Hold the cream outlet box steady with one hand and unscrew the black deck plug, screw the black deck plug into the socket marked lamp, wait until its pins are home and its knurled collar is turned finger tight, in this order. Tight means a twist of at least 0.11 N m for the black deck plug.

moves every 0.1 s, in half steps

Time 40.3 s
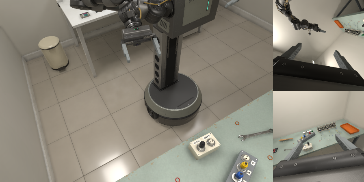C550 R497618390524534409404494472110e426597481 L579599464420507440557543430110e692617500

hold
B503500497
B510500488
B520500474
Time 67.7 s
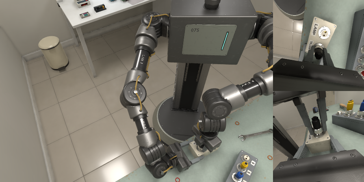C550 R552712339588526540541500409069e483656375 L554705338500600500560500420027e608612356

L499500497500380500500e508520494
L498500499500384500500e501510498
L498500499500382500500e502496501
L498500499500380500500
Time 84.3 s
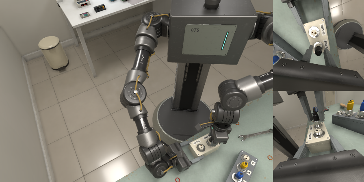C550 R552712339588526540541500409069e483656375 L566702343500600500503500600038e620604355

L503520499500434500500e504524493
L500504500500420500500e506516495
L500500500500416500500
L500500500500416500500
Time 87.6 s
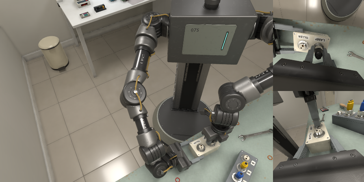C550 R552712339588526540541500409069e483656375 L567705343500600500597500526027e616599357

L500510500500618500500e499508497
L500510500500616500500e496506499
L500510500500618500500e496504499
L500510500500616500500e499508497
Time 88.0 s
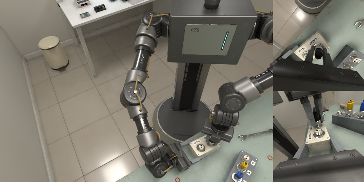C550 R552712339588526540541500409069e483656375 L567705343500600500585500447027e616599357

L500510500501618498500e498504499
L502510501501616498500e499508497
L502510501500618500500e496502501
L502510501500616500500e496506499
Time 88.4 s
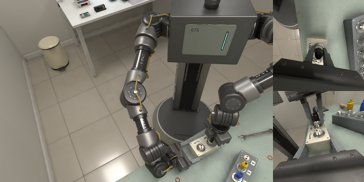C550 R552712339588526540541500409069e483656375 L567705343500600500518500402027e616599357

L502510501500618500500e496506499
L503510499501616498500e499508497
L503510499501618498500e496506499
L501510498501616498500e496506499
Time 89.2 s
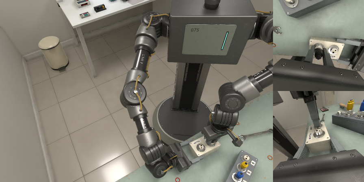C550 R552712339588526540541500409069e483656375 L567705344500600500405500469027e615597358

L501510498500506500500
hold
hold
L501510498500500500514
L501510498500500500510
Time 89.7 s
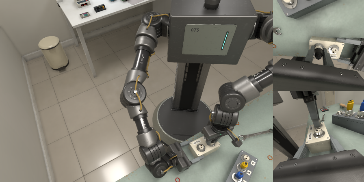C550 R552712339588526540541500409069e483656375 L567705344500600500405500470027e614596358

hold
hold
hold
hold
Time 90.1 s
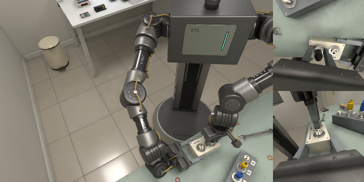C550 R552712339588526540541500409069e483656375 L567706343500600500405500470037e614597358

L500498500500476500500
L500498500500432500500
L500500500500396500500
L501500498500384500500
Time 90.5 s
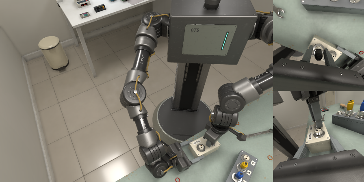C550 R552712339588526540541500409069e483656375 L567706344500600500432500427037e616600357

L500500500500382500500
L501498498500384500500
L501498498500382500500
L500500500500382500500e509522492
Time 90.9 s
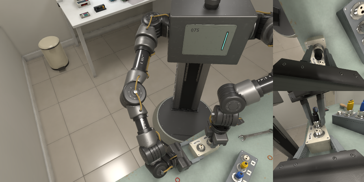C550 R552712339588526540541500409069e483656375 L567705343500600500509500400037e620605354

L498500499500382500500
L498500499500384500500
L500498500500384500500
L500498500500384500500
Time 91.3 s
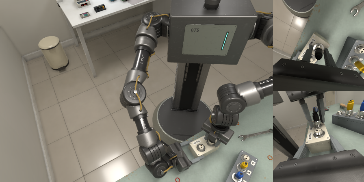C550 R552712339588526540541500409069e483656375 L567705344500600500580500440037e622610353

L501500498500384500500e506518495
L501502498500384500500e500502500
L500500500500384500500
L500500500500382500500e496500501
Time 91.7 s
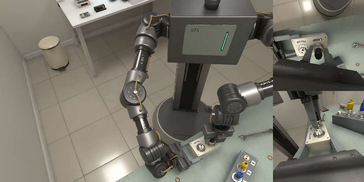C550 R552712339588526540541500409069e483656375 L567705344500600500598500518037e623613352

L500500500500382500500e496498501
L498500499500384500500e495490503
L500500500500384500500
L501500498500384500500e500502500
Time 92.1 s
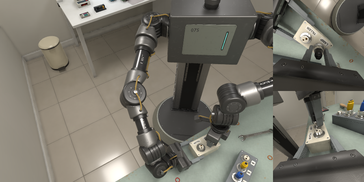C550 R552712339588526540541500409069e483656375 L567705344500600500552500585037e623612352

L501502498500382500500e500500500
L500500500500382500500e497496501
L500500500502406501500e499490502
L501500498502452501500
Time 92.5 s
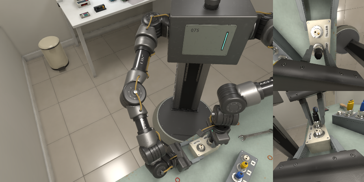C550 R552712339588526540541500409069e483656375 L567705344500600500483500599037e622612352

hold
L500502500
hold
L500502500500500500482
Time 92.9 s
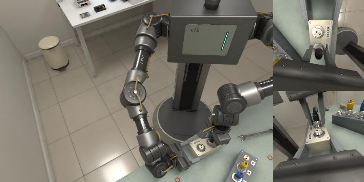C550 R552712339588526540541500409069e483656375 L567705343500600500482500598037e622611352

hold
hold
hold
L500500500500508500500
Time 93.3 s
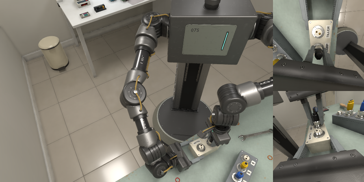C550 R552712339588526540541500409069e483656375 L567705344500600500482500598027e622611352

L500500500500548500500
L500500500500590500500
L500500500500612500500e487472508
L500500500500616500500
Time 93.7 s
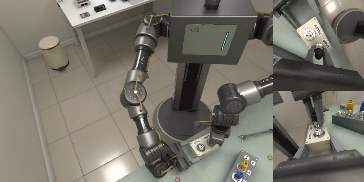C550 R552712339588526540541500409069e483656375 L567705344500600500542500591027e621608353

L500500500500618500500
L501500498500618500500
L501500498500616500500e484472512
L501500498500616500500
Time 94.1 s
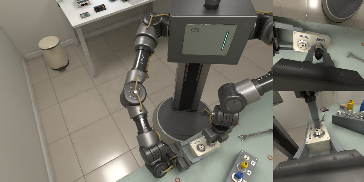C550 R552712339588526540541500409069e483656375 L567705343500600500596500530027e619603355

L500500500500618500500
L500500500500618500500
L500500500500616500500e492488506
L500500500500616500500e500500500
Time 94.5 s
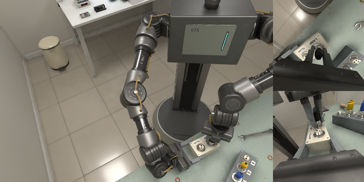C550 R552712339588526540542500409069e483656375 L567705344500600500586500449027e616599357

L501500498500618500500
L501500498500616500500e502498501
L500500500499618502500
L500500500500618500500e505504497
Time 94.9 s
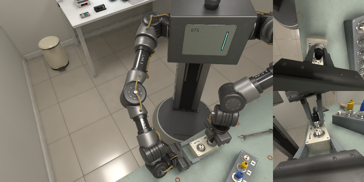C550 R552712339588526540541500409069e483656375 L567705344500600500519500402027e616598357

L500500500500616500500
L501500498500616500500e503502499
L499500497500618500500e500500500
L498500499500616500500e503504499
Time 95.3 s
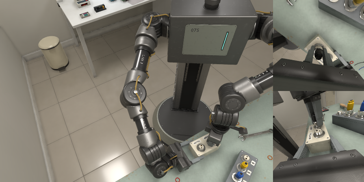C550 R552712339588526540541500409069e483656375 L567705344500600500441500419027e616599357

L498500499500618500500
L500500500500610500500
L498500499500570500500
L498500499500530500500
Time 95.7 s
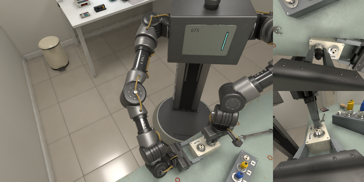C550 R552712339588526540541500409069e483656375 L567705344500600500405500469027e615597358

hold
hold
L500500500500500500514
L500500500500500500510
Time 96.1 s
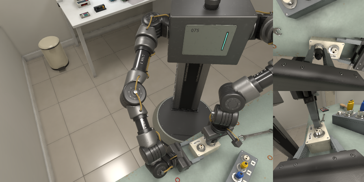C550 R552712339588526540541500409069e483656375 L567705344500600500405500470028e614596359

hold
L501500498
L501500498500492500500
L501500498500452500500
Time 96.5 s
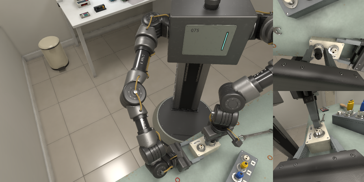C550 R552712339588526540541500409069e483656375 L567705344500600500406500465037e615596358

L500502500500410500500
L501502498500388500500
L499500497500384500500
L498500499500382500500
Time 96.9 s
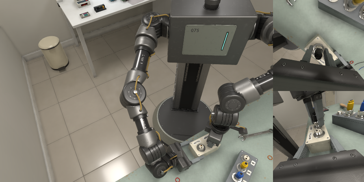C550 R552712339588526540541500409069e483656375 L567705343500600500458500409037e618601356

L500502500500384500500
L500502500500382500500
L500500500500382500500e511522491
L501500498500384500500
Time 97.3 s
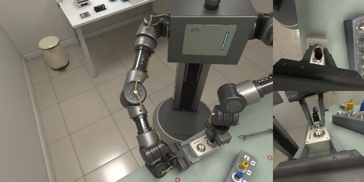C550 R552712339588526540541500409069e483656375 L567705344500600500530500405037e621607354

L501502498500384500500
L500502500500384500500
L500500500500382500500
L500500500500384500500e503508499
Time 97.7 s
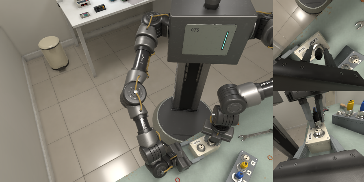C550 R552712339588526540541500409069e483656375 L567705344500600500594500467037e623613352

L501500498500384500500e497498501
L498500499501382498500e496500501
L498500499500382500500e496500501
L500502500500382500500e496500501
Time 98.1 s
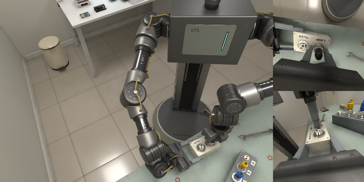C550 R552712339588526540541500409069e483656375 L567705344500600500588500548037e623613352

L501500498500382500500e497494501
L501500498500384500500
L500500500500384500500e502496501
L500502500500384500500
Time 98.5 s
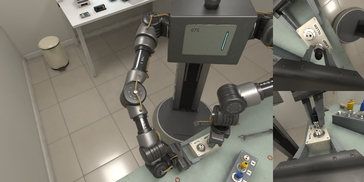C550 R552712339588526540541500409069e483656375 L567705344500600500524500597037e623613352

L500500500500390500500e495492503
L500500500502430501500
L500500500502470501500
L501502498
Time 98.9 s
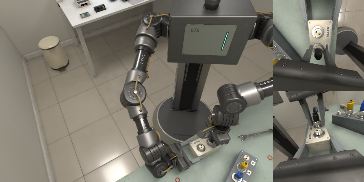C550 R552712339588526540541500409069e483656375 L567705344500600500481500598037e622612352

hold
hold
L500500500500500500482
hold
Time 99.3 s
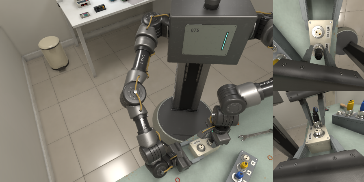C550 R552712339588526540541500409069e483656375 L567705344500600500481500598029e623612352

hold
hold
L501500498500526500500e492486504
L501500498500570500500
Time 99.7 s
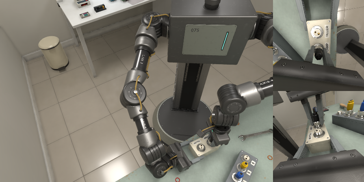C550 R552712339588526540541500409069e483656375 L567705343500600500494500600027e622611352

L500500500500604500500
L500500500500616500500
L500500500500616500500e489472509
L498500499500616500500
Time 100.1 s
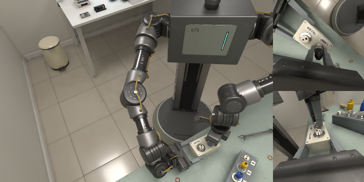C550 R552712339588526540541500409069e483656375 L567705344500600500568500573027e620606354

L498500499500618500500
L498500499500618500500e486470512
L500500500500618500500
L498500499500618500500
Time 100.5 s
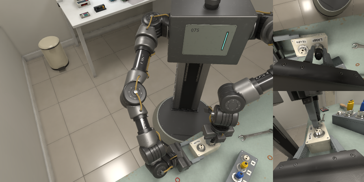C550 R552712339588526540541500409069e483656375 L567705344500600500600500498027e617601356

L498500499500616500500e494490505
L499500497499616502500
L499500497499616502500e503500499
L499500497500618500500e503502499
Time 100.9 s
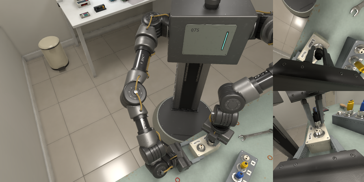C550 R552712339588526540541500409069e483656375 L567705344500600500566500425027e616599357

L498500499500616500500e503502499
L500500500500618500500e502498501
L500500500502616501500e502498501
L500500500500618500500e503502499
